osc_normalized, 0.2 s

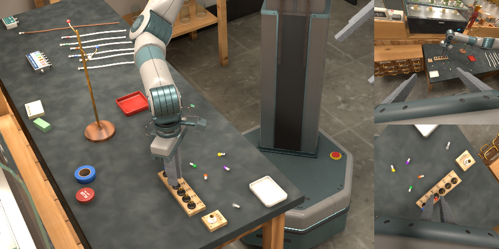R 728 -209 848, 0 1 -100, 100 -9 0, 19. L 624 215 1206, 28 -68 -68, -77 -58 26, 128. Camera 1711 186 1898, -73 -26 -64, -27 96 -8

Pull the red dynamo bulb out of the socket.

[0.000, 0.000, 0.000, 0.000, 0.002, -0.005, 0.76, 0.000, 0.000, 0.000, 0.000, 0.000, 0.000, -1.00]
